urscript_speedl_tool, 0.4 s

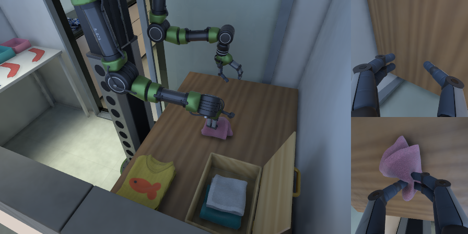R 130 732 707, 6 98 20, -48 20 -86, 4, tips 0 -11 143, 12 11 144, -12 11 144. L 260 675 983, 46 85 -26, -74 53 41, 59, tips 0 39 146, 12 -38 147, -12 -37 147. Base. Camera 813, -5 69 72, 100 7 0

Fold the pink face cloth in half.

speedl(in_tool([0.001, 0.053, 0.036, 0.13, 0.08, 0.00]), a=5) # right
rq_move(255) # right
set_thumb([0.000, 0.000, 0.000]) # right
set_index([0.000, 0.000, 0.000]) # right
set_middle([0.000, 0.000, 0.000]) # right
speedl(in_tool([0.000, 0.000, 0.000, 0.00, 0.00, 0.00]), a=5) # left
rq_move(134) # left
set_thumb([0.000, 0.000, 0.000]) # left
set_index([0.000, 0.000, 0.000]) # left
set_middle([0.000, 0.000, 0.000]) # left
set_base([0.000, 0.000, 0.000])
